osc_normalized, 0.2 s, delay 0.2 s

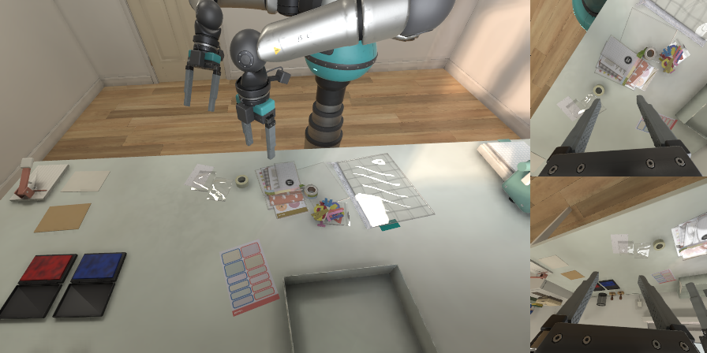R 453 -158 209, 54 20 -81, -34 94 1, 73. L 447 81 182, -1 1 -100, 0 100 1, 66. Camera 747 420 584, -45 -49 -75, -70 72 -5

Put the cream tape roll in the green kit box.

[0.000, 0.000, 0.000, 0.000, 0.000, 0.000, -0.82, 0.041, -0.170, -0.084, 0.000, 0.000, 0.000, -0.65]
